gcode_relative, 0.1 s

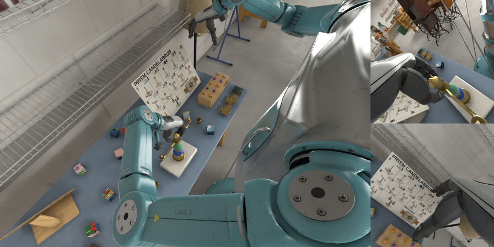R 479 -316 417, 0 0 -100, 100 0 0, 96, tips 15 -12 123, 21 106 124, 4 106 125. L 393 57 229, 0 1 -100, 30 95 1, 35, tips 15 -21 124, 24 -72 125, 6 -72 125. Base. Camera 145 347 875, 31 -46 -83, -85 -52 -3

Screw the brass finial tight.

T2 G91 G1 X-0.3 Y0.6 Z0.1 A0.0 B0.1 C10.2 S35.3
